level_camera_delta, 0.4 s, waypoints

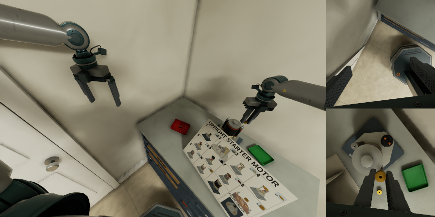R 509 515 440, 0 100 0, 99 0 -16, 23. L -274 322 399, 0 100 0, 98 0 -21, 128. Base. Camera 1611, 0 68 73, 100 0 0

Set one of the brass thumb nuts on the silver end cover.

R499501503500499500477 L501499499500500500500 B500500500
